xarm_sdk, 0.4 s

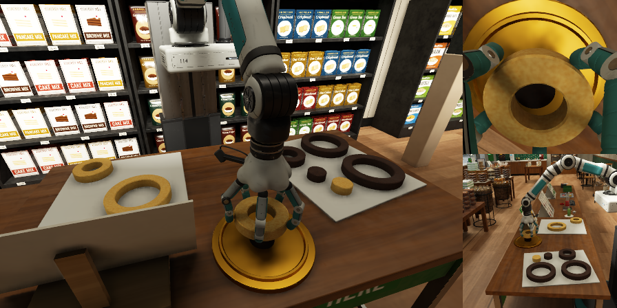R 696 -15 82, -1 0 -100, 23 97 0, 113, tips 0 -69 147, 58 -20 146, 37 50 147, -37 51 147, -58 -20 146. Base. Camera 1014 -205 431, -82 32 -48, 37 93 -1
arm.set_servo_cartesian([696.3, -15.2, 82.3, -179.9, -0.5, 166.8])
arm.set_gripper_position(609)
arm.move_thumb(0.0, -68.5, 146.9)
arm.move_index(57.6, -19.6, 146.4)
arm.move_middle(37.0, 50.1, 146.7)
arm.move_ring(-37.4, 50.8, 146.6)
arm.move_little(-58.4, -20.0, 146.4)
base.move(0.0, 0.0, 0.0)

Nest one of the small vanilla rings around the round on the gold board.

arm.set_servo_cartesian([705.4, -13.7, 77.3, -180.1, -0.2, 166.8])
arm.set_gripper_position(529)
arm.move_thumb(0.0, -68.2, 146.9)
arm.move_index(53.7, -17.7, 146.3)
arm.move_middle(34.3, 47.5, 146.7)
arm.move_ring(-34.6, 48.1, 146.8)
arm.move_little(-54.3, -18.1, 146.3)
base.move(-0.1, -0.2, 0.0)
